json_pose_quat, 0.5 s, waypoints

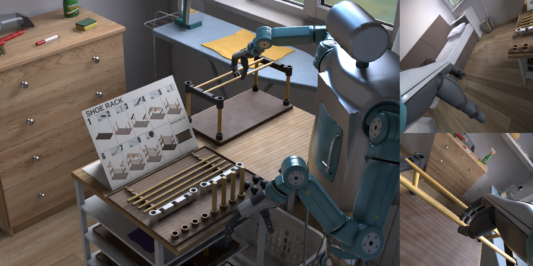R 239 -695 197, 4 2 -100, 51 -86 0, 12, tips 13 31 124, 23 57 125, 6 58 125. L 444 311 234, 0 0 -100, -100 0 0, 96, tips 15 12 123, 21 -106 124, 4 -106 125. Base. Camera 811 1601 1362, -15 -84 -52, -98 17 0
{"right": {"position": [0.239, -0.695, 0.197], "rotation": [0.004, -0.964, -0.265, -0.019], "gripper": 0.012, "thumb": [0.013, 0.031, 0.124], "index": [0.023, 0.057, 0.125], "middle": [0.006, 0.058, 0.125]}, "left": {"position": [0.444, 0.311, 0.234], "rotation": [0.000, -0.707, 0.707, 0.000], "gripper": 0.096, "thumb": [0.015, 0.012, 0.123], "index": [0.021, -0.106, 0.124], "middle": [0.004, -0.106, 0.125]}, "base": [0.000, 0.000, 0.000]}

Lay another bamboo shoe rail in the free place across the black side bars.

{"right": {"position": [0.240, -0.694, 0.210], "gripper": 0.020, "thumb": [0.014, 0.028, 0.124], "index": [0.023, 0.064, 0.125], "middle": [0.006, 0.064, 0.125]}, "left": {"position": [0.443, 0.311, 0.234]}}
